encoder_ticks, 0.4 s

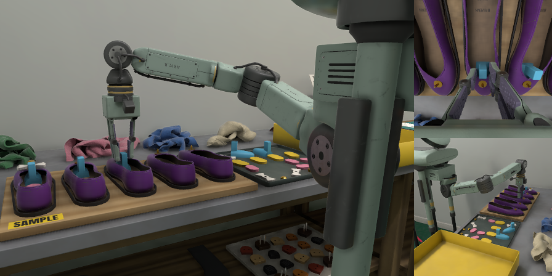R joints 16 104 -80 86 -76 100 -107, 706 267 914, 0 0 -100, 0 100 0, 25. Torso joints 572. Base. Camera -140 474 1131, 86 -46 -21, -47 -88 1
2225,3235,1136,3027,1179,3191,830,25,572,0,0,2048

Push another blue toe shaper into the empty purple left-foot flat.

2227,3251,1150,3014,1193,3209,827,34,572,0,0,2048
